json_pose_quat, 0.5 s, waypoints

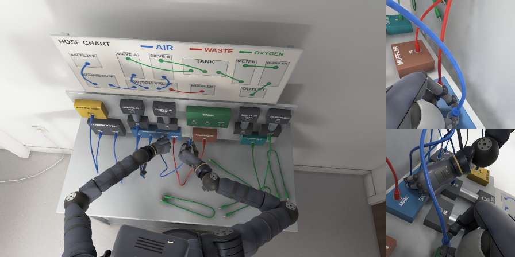R 525 -182 252, 93 -24 -28, 26 97 0, 2, tips 15 34 123, 16 56 126, 7 45 63, -10 43 56, -22 42 51. L 625 -55 96, 78 0 -63, 17 96 21, 0, tips 10 -36 124, 23 -55 126, 7 -45 63, -10 -43 56, -22 -42 51. Base. Camera 54 -120 1442, 41 -7 -91, -18 -98 -1
{"right": {"position": [0.525, -0.182, 0.252], "rotation": [0.597, 0.104, 0.792, -0.076], "gripper": 0.002, "thumb": [0.015, 0.034, 0.123], "index": [0.016, 0.056, 0.126], "middle": [0.007, 0.045, 0.063], "ring": [-0.010, 0.043, 0.056], "little": [-0.022, 0.042, 0.051]}, "left": {"position": [0.625, -0.055, 0.096], "rotation": [0.425, 0.121, 0.895, 0.059], "gripper": 0.000, "thumb": [0.010, -0.036, 0.124], "index": [0.023, -0.055, 0.126], "middle": [0.007, -0.045, 0.063], "ring": [-0.010, -0.043, 0.056], "little": [-0.022, -0.042, 0.051]}, "base": [0.000, 0.000, 0.000]}

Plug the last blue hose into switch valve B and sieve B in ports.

{"right": {"position": [0.526, -0.182, 0.252], "rotation": [0.596, 0.103, 0.792, -0.076], "gripper": 0.000, "thumb": [0.018, 0.061, 0.112], "index": [0.022, 0.025, 0.109], "little": [-0.021, 0.042, 0.051]}, "left": {"position": [0.638, -0.057, 0.095], "rotation": [0.430, 0.125, 0.892, 0.061], "thumb": [0.018, -0.066, 0.110], "index": [0.023, -0.025, 0.109], "ring": [-0.010, -0.044, 0.055], "little": [-0.021, -0.041, 0.051]}}
